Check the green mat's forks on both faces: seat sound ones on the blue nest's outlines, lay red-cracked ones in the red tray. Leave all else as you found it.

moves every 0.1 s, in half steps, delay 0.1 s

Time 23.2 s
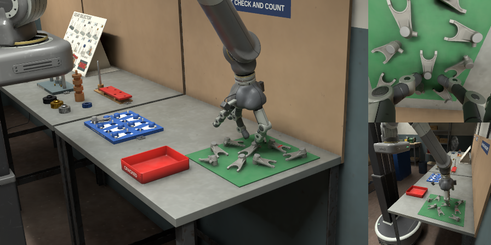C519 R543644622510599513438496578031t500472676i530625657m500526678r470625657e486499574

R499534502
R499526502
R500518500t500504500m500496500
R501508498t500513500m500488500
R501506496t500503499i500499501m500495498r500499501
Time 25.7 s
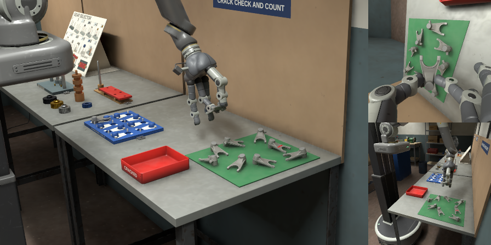C519 R518622643540574447450567555018t500478675i530595676m500519677r470594676e457484643

R447472544463502484500
R447472544463502484500
R446474546463502484500
R450476541463502484500
R454480536463500484500
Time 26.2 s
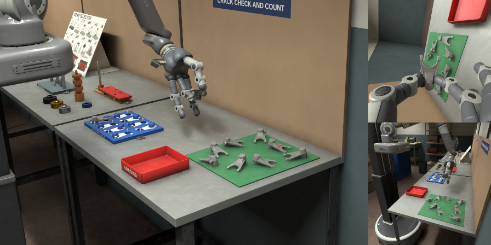C519 R504614655548546425462588529018t500478675i530595676m500519677r470594676e440496664

R463486529465500484500
R475490520471502487500
R485496511480502490500
hold
hold
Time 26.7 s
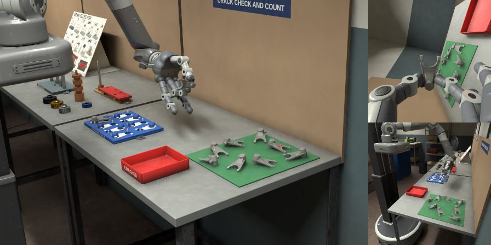C519 R496610661552520417473596507018t500478675i530595676m500519677r470594676e426514675

R501498498
Re507500498
hold
hold
hold
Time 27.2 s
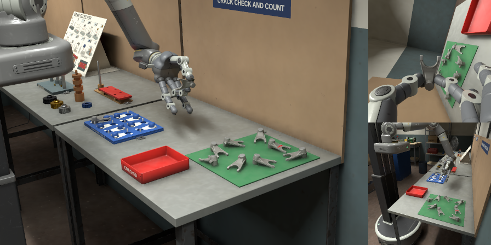C519 R496610660551520417473596506018t500478675i530595676m500519677r470594676e426514675

R487504512509500505500
R475508527519502512500
R462510537527504515500
R455514545530506516500
R447516554531506519500
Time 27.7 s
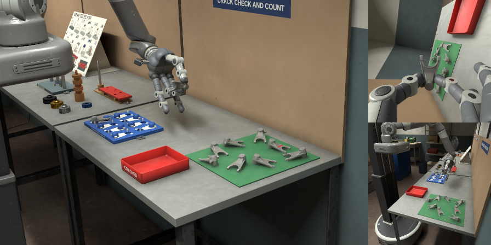C519 R489613667548537420465591521018t500478675i530595676m500519677r470594676e427508673

R441520559531506519500
R438522560532506517500
R441522559531506519500
R440522560533504519500
R441524559533504519500
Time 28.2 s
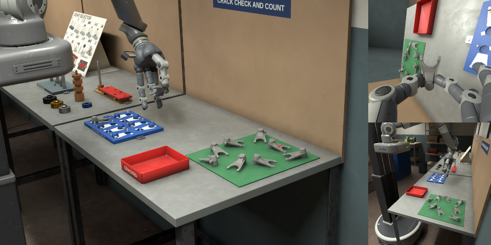C519 R473620684535566433453574548018t500478675i530595676m500519677r470594676e430499670

R439524558531506519500e524480482
R439524558531506519500
R441526559533506519500
R442528557534506517500
R442528557534506517500
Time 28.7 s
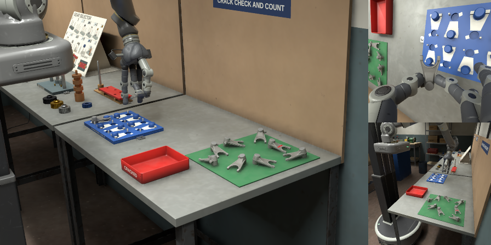C519 R455627701519588456446547570018t500478675i530595676m500519677r470594676e435494665

R442532555533504519500
R443538553533504519500
R447544548533506519500
R460548538533506519500
R474550524531504519500
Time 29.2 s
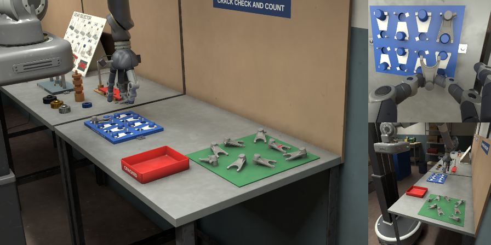C519 R439638716501599484444514582018t500478675i530595676m500519677r470594676e441495663

R488544508523502513500
R497534501514502508500
R498520499507502505500
hold
R501500498502500501500
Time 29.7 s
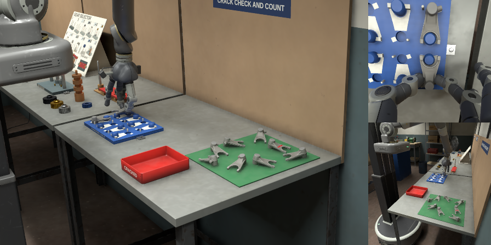C519 R436647719492600499446497584018t500478675i530595676m500519677r470594676e448500660

hold
hold
R503502499
R504506500503500499500
R504508501
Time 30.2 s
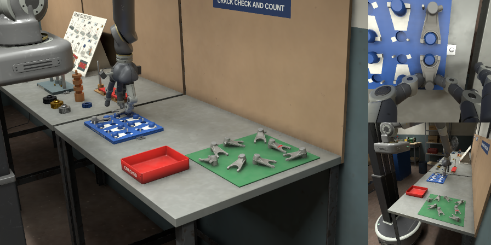C519 R437647719492600500446496584018t500478675i530595676m500519677r470594676e449500659

R500508500t500506498m500491497
R500506500t500502499m500497499
R501504498t500499500m500501500
Rt500498500m500502500
R500502500t500496500m500502499
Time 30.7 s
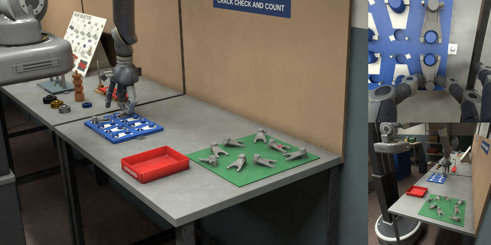C519 R437649719493600501446496584020t500478675i530595676m500521678r470594676e449501660

Rm500502500
hold
R501500498t500496501m500501500
hold
R501498498
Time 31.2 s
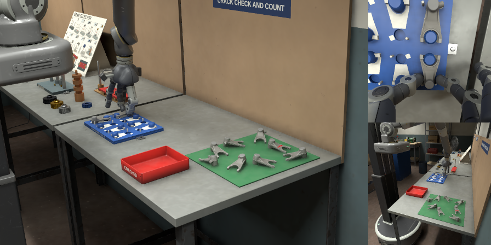C519 R437649719493600501446496584025t500475675i530595676m500523678r470594676e449501660

R501480498t500497501
R503460499m500501500
R514454491501498498500t500499500i500515492m500502500r500514493
R531462480501494498500i500519489m500503500r500520489
R553474469501488498500i500522486r500522486
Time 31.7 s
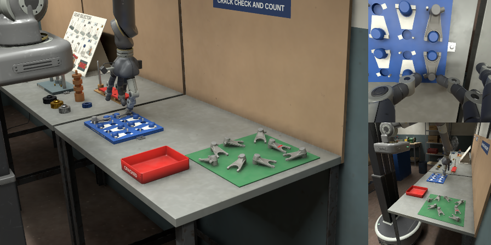C519 R439641718494600501445496583029t500472676i530602673m500524677r470602673e449495657

R570482458501486498500i500515489r500516489
R579490451501484498500i500511492m500501501r500511492
R583492451501484496500i500506495r500506495e545492449
R582496448501484496500i500504497
R583498446503484497500r500503498
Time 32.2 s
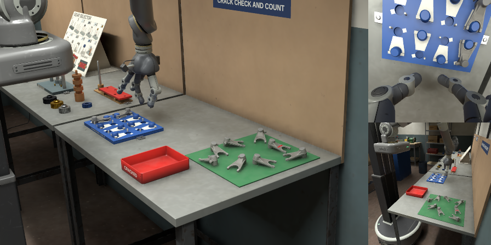C519 R460637705496600502433496574031t500472675i530623658m500526678r470622659e459490645

R584498449503484497500
R584498449501484496500r500502498
R584498449501484496500
R584498449503484497500
R584500449503484497500
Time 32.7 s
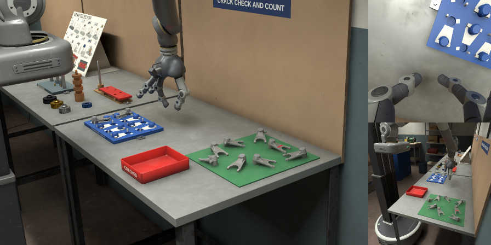C519 R483636691498600504422496562031t500472675i530625657m500526678r470625657e470489630

R584500449503484497500
R584500449503484497500
R584500449503484497500
R584500449503484497500
R582502448503484499500
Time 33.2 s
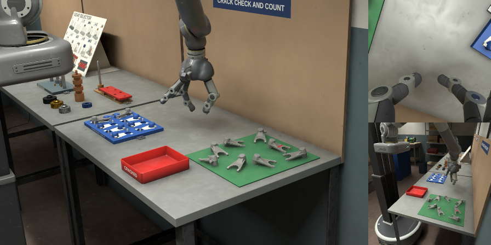C519 R507636677500600508413496549031t500472675i530625657m500526678r470625657e480493614

R584502449504484500500
R584502449505484498500
R584502449503484497500
R582502448503484497500
R584504449505484498500
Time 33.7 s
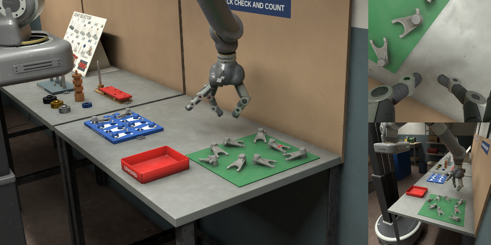C519 R531637663499599511406496534031t500472675i530625657m500526678r470625657e487501598

R583506451505484498500
R574508454503484497500
R561510464503484497500
R542514475503486499500
R525518484503490499500
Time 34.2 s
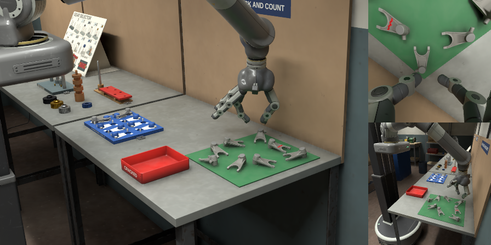C519 R551639650498599515402496518031t500472675i530625657m500526678r470625657e491513588

R511512494503494499500
R503504499
hold
hold
R500518500
